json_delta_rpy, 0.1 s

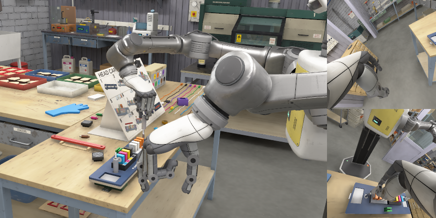R 613 -46 155, -2 -1 -100, -88 48 1, 4, tips 16 35 134, 17 60 135, 7 49 68, -11 47 60. L 433 511 229, 0 0 -100, -97 -24 0, 37, tips 13 -14 134, 16 -88 136, 7 -47 80, -11 -43 71. Base. Camera 348 1042 551, 17 -93 -31, -98 -20 5

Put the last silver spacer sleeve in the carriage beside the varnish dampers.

{"right": {"position": {"x": 0.2, "y": -0.2, "z": -2.2}, "grip": 0.00}}
